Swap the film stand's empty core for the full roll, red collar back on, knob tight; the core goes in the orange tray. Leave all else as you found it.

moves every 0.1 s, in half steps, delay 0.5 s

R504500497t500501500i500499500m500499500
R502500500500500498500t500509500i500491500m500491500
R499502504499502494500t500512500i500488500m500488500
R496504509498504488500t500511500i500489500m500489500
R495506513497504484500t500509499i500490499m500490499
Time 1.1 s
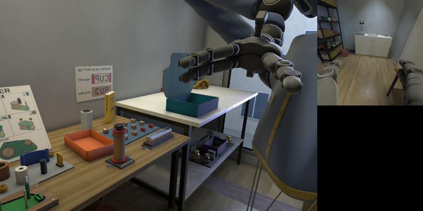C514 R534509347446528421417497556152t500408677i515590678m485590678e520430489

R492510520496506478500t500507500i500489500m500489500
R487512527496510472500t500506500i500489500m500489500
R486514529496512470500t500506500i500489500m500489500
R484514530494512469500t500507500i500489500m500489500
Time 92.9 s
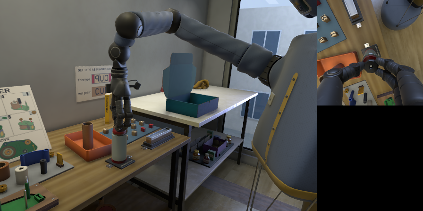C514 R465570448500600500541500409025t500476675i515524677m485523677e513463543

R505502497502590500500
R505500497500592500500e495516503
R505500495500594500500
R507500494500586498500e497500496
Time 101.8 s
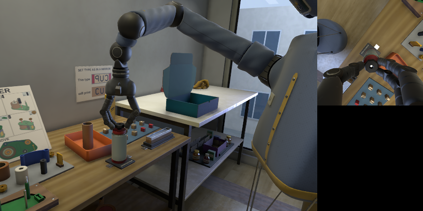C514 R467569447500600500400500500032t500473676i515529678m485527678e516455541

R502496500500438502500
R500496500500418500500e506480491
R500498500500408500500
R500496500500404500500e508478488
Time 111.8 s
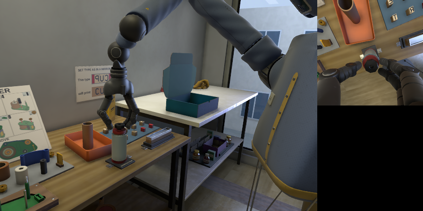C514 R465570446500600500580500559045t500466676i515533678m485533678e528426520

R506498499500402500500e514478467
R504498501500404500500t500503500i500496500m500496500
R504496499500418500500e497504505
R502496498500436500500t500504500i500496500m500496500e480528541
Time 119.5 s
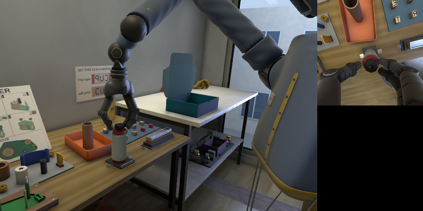C514 R465570446500600500575500566045t500465677i515533678m485533678e531422515

R504496499500402500500
R504498499500406500500e513484463
R502496502500414500500t500506500i500495500m500496501e506492480
R502496500500430500500e491510516
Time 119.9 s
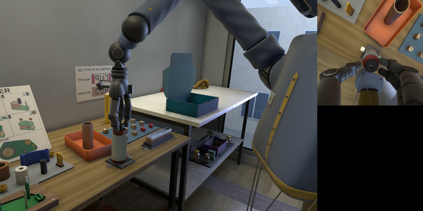C514 R466570446500600500507500600045t500465677i515533678m485533678e535416507

R502498500500454500500i500495500m500496500e483520536
R502500500500480500500t500506500i500495500m500494500e482520532
Rt500505500i500499500m500494500e486516523
Rt500506500m500495500e486516521
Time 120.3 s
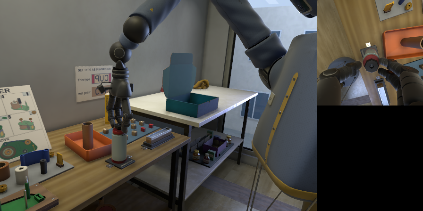C514 R467570446500600500437500577045t500465677i515533678m485533678e539411498

R503498495500512500500t500506500i500501500m500499500e479528537
R501500496500534500500t500510496i500490497m500491497e464550566
R499500496500558500500t500520491i500479493m500480493e449578592
R499500496500582500500t500530484i500471489m500472488e445592593
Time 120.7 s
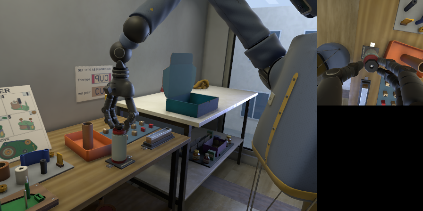C514 R467570447500600500413500549034t500472677i515528678m485529678e537413503

R499498496500596500500i500473490m500473489
R499498494502600500500t500530485m500474490
R499498494502600500500i500475491m500475491
R499498496500598500500
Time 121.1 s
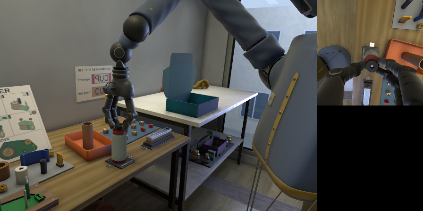C514 R467570446500600500419500559029t500477677i515529678m485528679e533419512

R500498498500598500500e484532522
R500498498500600500500
R502498498500600500500
R502498500500598500500e487530517
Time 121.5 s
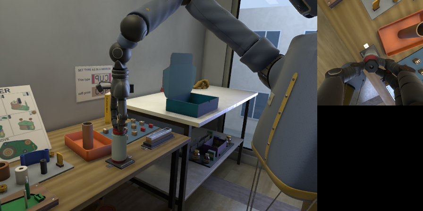C514 R466570446500600500475500597025t500478676i515526677m485525677e525433526

R502498500500596500500
R502498498500588500500
R504498497500572500500
R504498497500552500500e493514507
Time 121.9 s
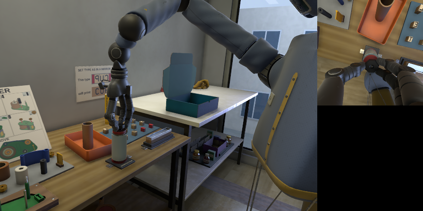C514 R465570446500600500549500587025t500478676i515526677m485525678e521440531

R504498497500524500500
hold
R503498495500500500500
hold
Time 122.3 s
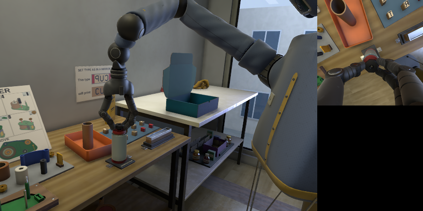C514 R465570447500600500594500533025t500478676i515526677m485525678e519446535

hold
R504498497500538500500
R504498497500580500500
R504498499500594500500e491528514
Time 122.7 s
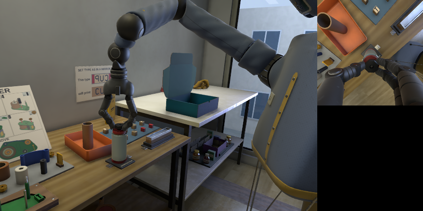C514 R465570447500600500600500509025t500477676i515526677m485524678e518447536

R504498499500594500500
R505498497500594500500e490528512
R505498497500594500500
R505498497500568500500
R503498495500528500500
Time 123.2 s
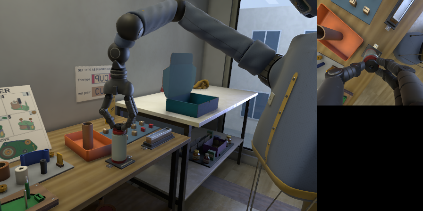C514 R465570447500600500598500480025t500477676i515525677m485524677e517450537

R503498495
hold
R503498495500500500500
R503498495500528500500e498506500
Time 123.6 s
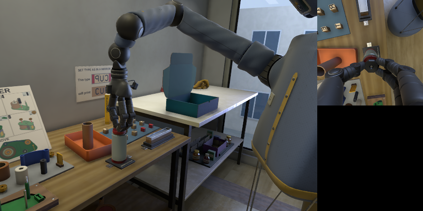C514 R465570448500600500560500420025t500477676i515525677m485524678e516455540

R505498497500568500500
R505498497500590500500e491524508
R505498495500596500500
R507498494500596500500e491524508
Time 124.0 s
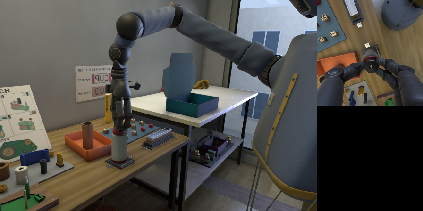C514 R465570448500600500549500413025t500477676i515525677m485524677e515457541

R505498495500598500500e493522507
R503498495500582500500i500478492
R503498495500544500500
hold
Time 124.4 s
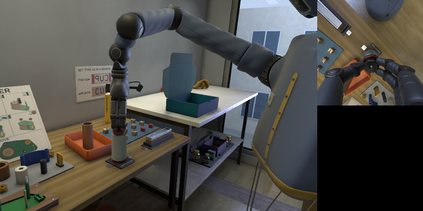C514 R466570448500600500501500400025t500477676i515525677m485524678e515459542

hold
R503498495500544500500e511462485
R503498495500580500500e525424471
R503498495502590500500e517444474
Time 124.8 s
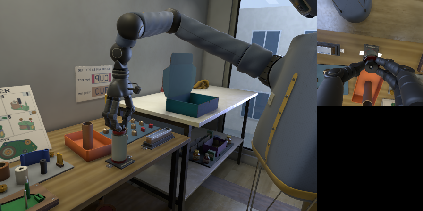C514 R466570448500600500445500417026t500476676i515524677m485525678e513463543

R503498495500584500500e503490493
R498498502500556500500i500481493m500470489
Ri500485494m500469488
hold
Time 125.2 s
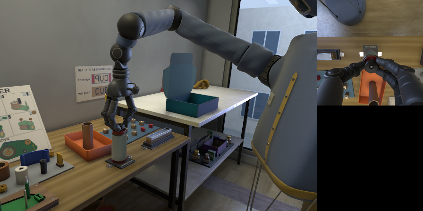C514 R466570448499600500430499429026t500476676i515525677m485525678e515460542

hold
Rt500516494i500493497m500483495
Rt500499500i500499500m500499500
Rt500498500i500501500m500501500
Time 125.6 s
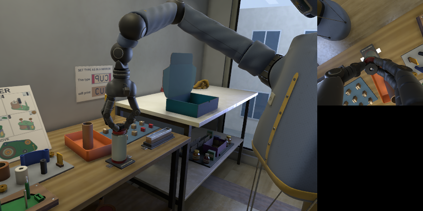C514 R467570446499600500406499466023t500478675i515519677m485528678e517452539

Rt500497500i500503500m500502500
Rt500497500i500504500m500503500
Rt500492500i500511500m500507500
Rt500484501i500521500m500513500
Ri500522500m500509500
R502498498500502500500i500517500m500504500
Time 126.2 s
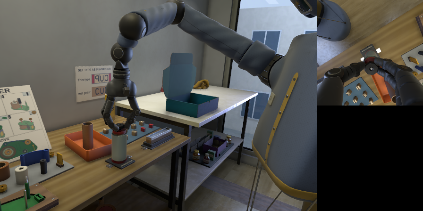C514 R467570446499600500406499467027t500476676i515520678m485530679e517453539

Ri500504500
Ri500497500
R502496498
hold
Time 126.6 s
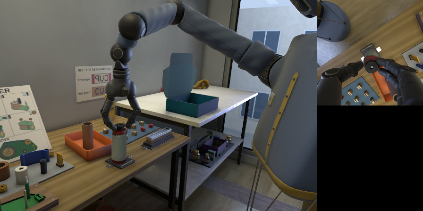C514 R467570448500600500405500469043t500468676i515530678m485537679e517453540

hold
R502496498
R502492498
R502480498
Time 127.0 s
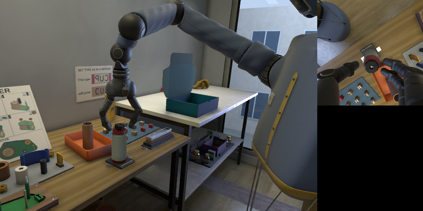C514 R467570447500600500405500470061t500459677i515544678m485541679e517453540

R502464498
R510446498501498504500
R521428502500494510500e536458517
R534422505500490518500e551450530
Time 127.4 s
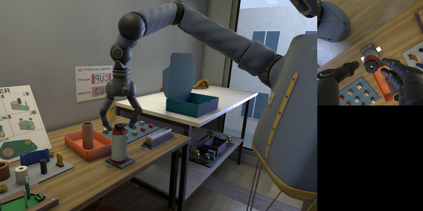C514 R467570447500600500405500470060t500458677i515541678m485541679e517453540

R544432507501486526500e555456540
R546444507502486528500e551464541
R544450507502488528500e548468537
R538460505503488524500e541474531
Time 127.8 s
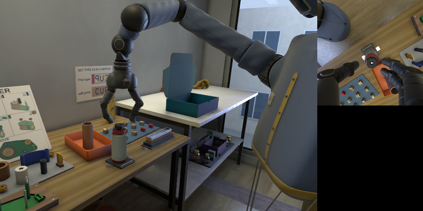C514 R468561447497600500405497468060t500458677i515541678m485541679e519449540

R529468502501490516500e531482522
R518478500502494510500
R510488500501498506500
R506496499
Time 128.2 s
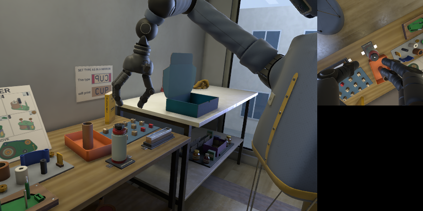C514 R476546450477597499411479459060t500458677i515541678m485541679e531438548

hold
hold
hold
hold
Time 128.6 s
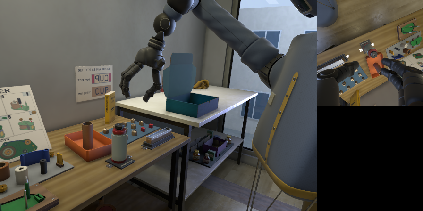C514 R481540451466594498417469454060t500458677i515541678m485541679e539433552

hold
hold
hold
hold
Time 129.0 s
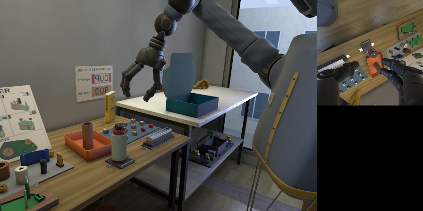C514 R482540451465594498417469454060t500458677i515541678m485541679e539433553

hold
hold
hold
hold
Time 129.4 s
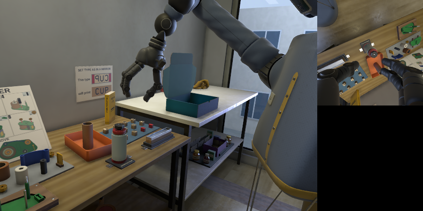C514 R482540451465594498417469454060t500458677i515541678m485541679e539433553

hold
hold
hold
hold
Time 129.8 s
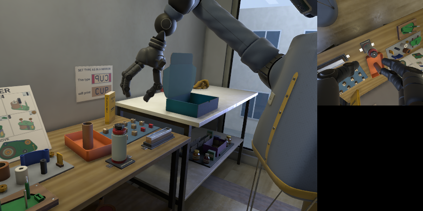C514 R482540451465594498417469454060t500458677i515541678m485541679e539433553

done
